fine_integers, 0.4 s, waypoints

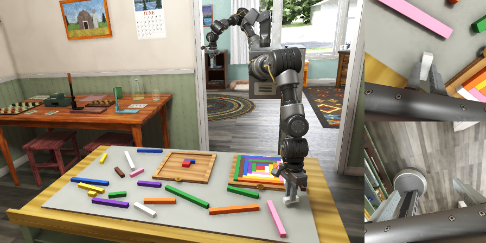R 414 -349 398, 0 0 -100, 0 -100 0, 110. L -47 738 59, 1 0 -100, 46 -89 0, 18. Base. Camera 83 1641 711, 28 -89 -35, -96 -27 -8
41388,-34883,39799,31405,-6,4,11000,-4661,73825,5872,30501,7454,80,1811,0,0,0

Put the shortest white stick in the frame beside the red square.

41394,-34939,39775,31413,-6,3,11000,-3345,70601,7391,29805,9918,69,827,4,0,3
